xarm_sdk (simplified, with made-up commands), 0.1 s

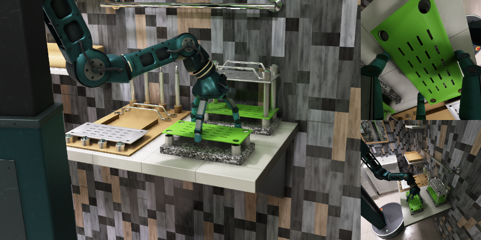R 341 -361 65, 0 1 -100, -25 97 1, 142, tips 0 -78 154, 73 42 152, -66 38 154. Base. Camera -945 -521 525, 93 18 -32, 18 -98 -3
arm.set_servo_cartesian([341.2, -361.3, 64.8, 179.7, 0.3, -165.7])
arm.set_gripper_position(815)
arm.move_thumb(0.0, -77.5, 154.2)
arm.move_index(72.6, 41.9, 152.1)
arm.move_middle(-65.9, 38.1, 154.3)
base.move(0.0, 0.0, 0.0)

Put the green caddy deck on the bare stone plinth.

arm.set_servo_cartesian([339.7, -361.7, 56.8, 179.9, 0.1, -165.8])
arm.set_gripper_position(729)
arm.move_thumb(0.0, -72.4, 155.4)
arm.move_index(57.7, 33.4, 156.5)
arm.move_middle(-57.1, 33.5, 156.4)
